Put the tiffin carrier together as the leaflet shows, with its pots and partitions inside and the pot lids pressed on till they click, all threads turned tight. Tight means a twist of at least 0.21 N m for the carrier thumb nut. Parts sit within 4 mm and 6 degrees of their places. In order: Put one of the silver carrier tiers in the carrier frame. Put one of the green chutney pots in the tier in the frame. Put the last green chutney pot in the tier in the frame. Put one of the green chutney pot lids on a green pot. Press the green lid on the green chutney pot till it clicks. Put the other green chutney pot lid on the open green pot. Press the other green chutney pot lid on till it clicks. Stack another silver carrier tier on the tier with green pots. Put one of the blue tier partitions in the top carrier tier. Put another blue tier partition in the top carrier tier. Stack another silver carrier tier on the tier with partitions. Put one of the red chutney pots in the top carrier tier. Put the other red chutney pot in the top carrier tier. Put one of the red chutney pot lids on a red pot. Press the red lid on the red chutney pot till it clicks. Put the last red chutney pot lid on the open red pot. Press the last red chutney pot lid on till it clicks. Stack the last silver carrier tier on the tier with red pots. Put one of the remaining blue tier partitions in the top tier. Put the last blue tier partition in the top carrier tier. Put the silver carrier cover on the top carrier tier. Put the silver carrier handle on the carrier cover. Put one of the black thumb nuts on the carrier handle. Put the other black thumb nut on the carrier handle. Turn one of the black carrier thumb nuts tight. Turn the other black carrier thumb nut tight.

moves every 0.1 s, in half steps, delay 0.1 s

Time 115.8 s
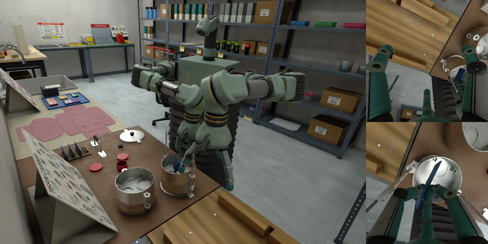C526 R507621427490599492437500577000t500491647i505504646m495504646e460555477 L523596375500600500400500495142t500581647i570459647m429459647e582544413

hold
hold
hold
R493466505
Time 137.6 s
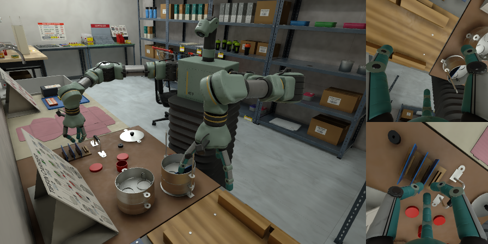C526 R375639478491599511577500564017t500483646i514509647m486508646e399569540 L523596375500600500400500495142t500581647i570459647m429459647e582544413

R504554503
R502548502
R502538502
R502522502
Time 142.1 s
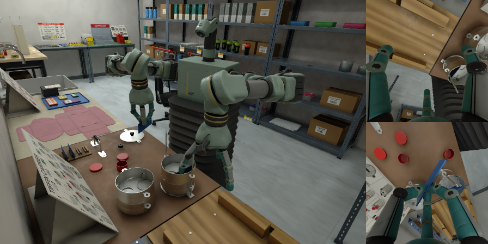C526 R469592443504599510593500463000t500491646i506504646m494504646e432549494 L523597375500600500400500495142t500581647i570459647m429459647e582544413

R623492457500538498500
R606538464500536498500
R580580474500536498500
R545616486502536498500
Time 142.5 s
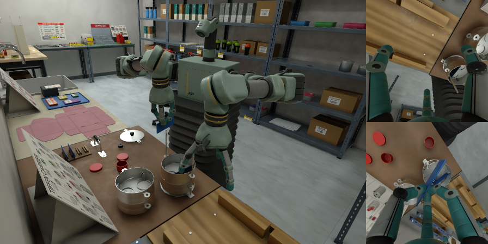C526 R488593435507599510583500444000t500491646i506504646m494504646e445554484 L523596375500600500400500495142t500581647i570459647m429459647e582544413

R521630496502536498500
R506628503502534498500
R501614504500530498500
R499578504500520498500
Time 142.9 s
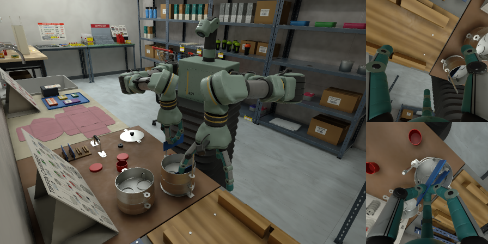C526 R492613434509599510570500429000t500491646i506504646m494504646e445571483 L522597375500600500400500495142t500581647i570459647m429459647e582544413

hold
R499510504500504500500
R499500504
hold
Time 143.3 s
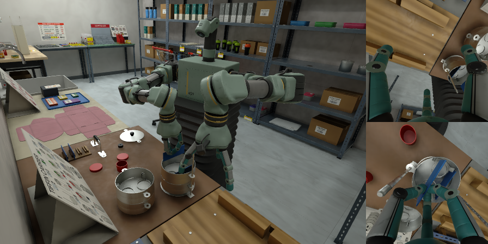C526 R493621434511599509565500424000t500491646i506504646m494504646e444576483 L523597375500600500400500495142t500581647i570459647m429459647e582544413

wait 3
R497496504
hold
hold
R497502504502498500500
R497508504504498501500
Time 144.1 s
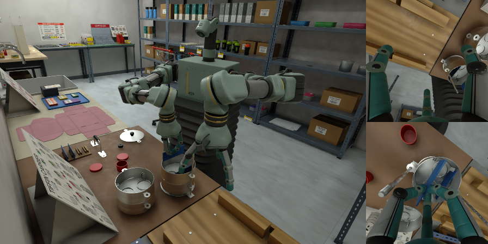C526 R492621434511599509565500424000t500491646i506504646m494504646e444576484 L523597375500600500400500495142t500581647i570459647m429459647e582544413

R499520504506496503500
R499528504506498503500
R499532504
R499532504
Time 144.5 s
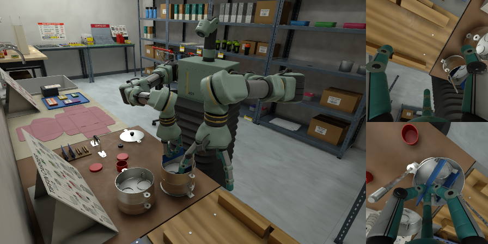C526 R492625434509599513566504425000t500491646i506504646m494504646e445577483 L523597375500600500400500495142t500581647i570459647m429459647e582544413

R499528504
R499526504e509524497
R499516504500500500500e509520497
hold
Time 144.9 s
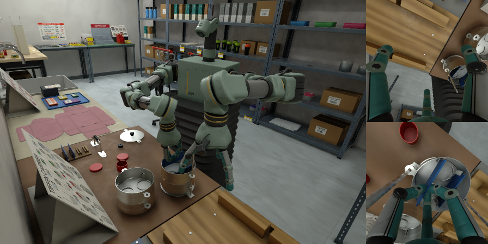C526 R492630434509599513566504425000t500491646i505504646m494504646e446581483 L523596375500600500400500495142t500581647i570459647m429459647e582544413

hold
hold
hold
R499490504
R500484502
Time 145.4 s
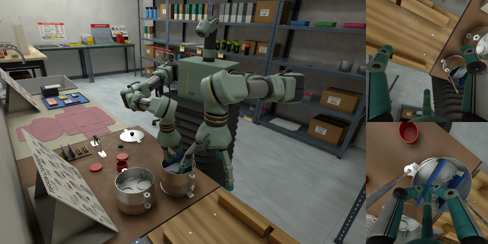C526 R492630434509599513566504425000t500491646i505504646m494504646e446581483 L523597375500600500400500495142t500581647i570459647m429459647e582544413

R500484502
hold
hold
R501500504
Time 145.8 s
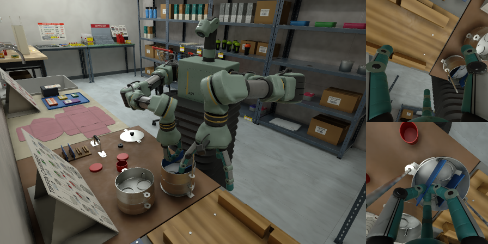C526 R492629434509599513566504425000t500491646i505504646m494504646e446580483 L523597375500600500400500495142t500581647i570459647m429459647e582544413

R501506504
R501510504
R499510504
hold
hold
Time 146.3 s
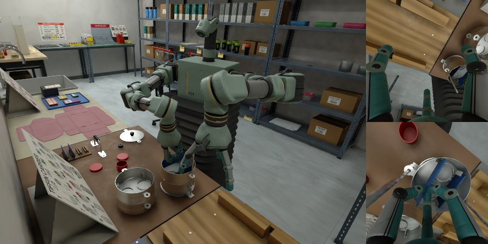C526 R492630434509599513566504425000t500491646i505504646m494504646e446581483 L523597375500600500400500495142t500581647i570459647m429459647e582544413

hold
hold
R499508504
R499520504
R499532504
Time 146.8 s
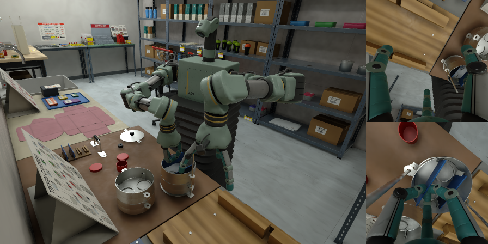C526 R492632434509599513566504425000t500491646i505504646m494504646e446582483 L523596375500600500400500495142t500581647i570459647m429459647e582544413

R499534504
R499524504
hold
hold
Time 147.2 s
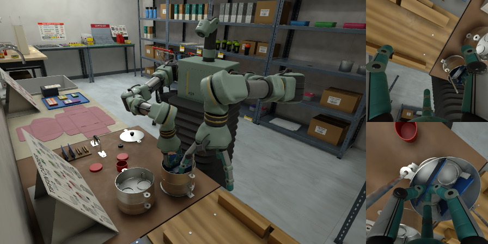C526 R492637434509599513566504425000t500491646i505504646m494504646e446585484 L523597375500600500400500495142t500581647i570459647m429459647e582544413

hold
Rt500508496i491494494m509494494
R500496502t500500499i499500500m501500500 L495500505
Rt500498500i501501500m499501500 L471510517500504500500
R500492502t500498500i502501500m498501500 L441522532500510500500
R499470504500498500500t500497500i503502500m497502500 L410534547500516500500
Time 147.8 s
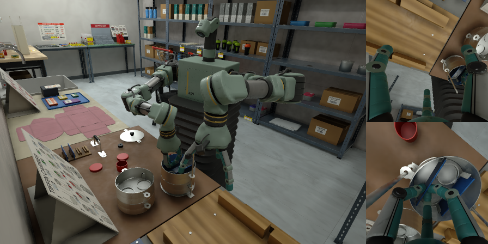C526 R492636434509599513566504425004t500488647i507505646m493505646e446585484 L521597376500600500400500496142t500581647i570459647m429459647e580545412

R495440503498494500500t500494500i507503500m493503500 L393540554500520500500
R484404501494480499500t500494500i507503500m493503500 L386544559500522500500
R466384498492468499500t500497500 L384546558500522500500
R444376494490458500500t500499500 L384548558500522502500
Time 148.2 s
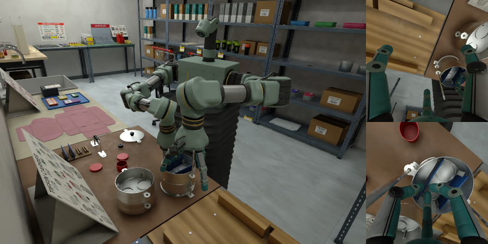C526 R491627434508599512570503429016t500482647i513508646m487508646e444576483 L504604384500600500400500507142t500581647i570459647m429459647e567549412

R428380493490454500500i502501501 L384546558500522502500
R414390505489452502500 L384546558500522502500
R406402524489452502500m499500500 L384546560500522500500
R403420554489452502500 L384546560500520500500
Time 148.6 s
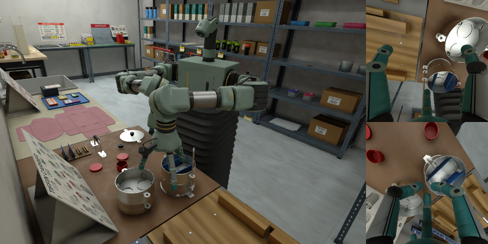C526 R479608432505600508586499449019t500482647i515509647m485509646e437560488 L485612392500600500402500519142t500581647i570459647m429459647e550553414

R406436581489452502500 L384546560500520500500
R414456605491452503500e403478588 L391544556498520502500
R424468616491454504500 L406538550498518502500
R434480618493456505500 L437524535498512502500
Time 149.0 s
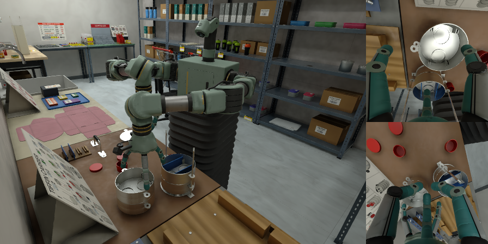C526 R464598445502600503597498474020t500482647i515509647m485509646e421554502 L466620401501600500405500530142t500581647i570459647m429459647e533558421

R444486606495460505500
R465490573497472504500 L493502507
R483494538
hold
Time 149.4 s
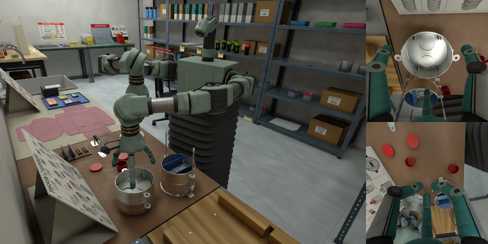C526 R455596461500600499600500495020t500482647i515509647m485509646e412553514 L460623405500600499406500534142t500581647i570459647m429459647e529559423

hold
hold
hold
hold
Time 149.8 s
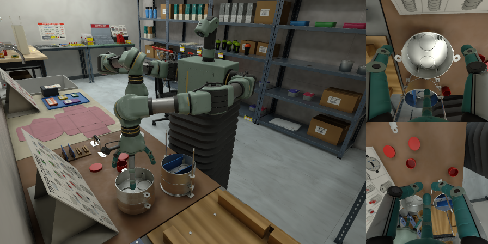C526 R454596461500600500600500496020t500482647i515509647m485509646e412553514 L460623404500600500406500534142t500581647i570459647m429459647e529559423

R504496503
R506496501 L506494503
hold
R506498501
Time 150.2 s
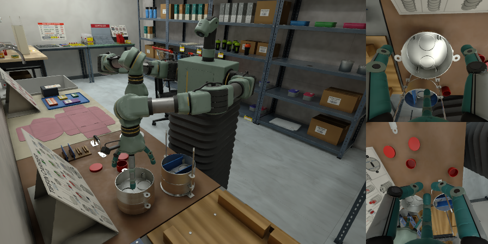C526 R455596461500600500600500495020t500482647i515509647m485509646e412553514 L460623405500600500406500534142t500581647i570459647m429459647e529559423

hold
hold
hold
L503526505
